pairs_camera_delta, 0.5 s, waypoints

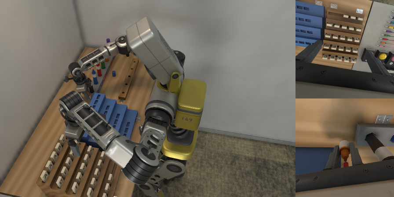R -351 -17 1467, 13 65 75, -7 -75 66, 25. L -238 153 936, 0 67 74, -26 72 -65, 110. Base. Camera 1159, 0 -67 -74

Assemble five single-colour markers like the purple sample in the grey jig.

R: position x=+13 y=-125 z=-31 rotation rx=+0.0 ry=-25.2 rz=-28.6 grip=-24 | L: position x=+0 y=+0 z=+0 | base forward=+0 left=+0 turn_left=+0.0
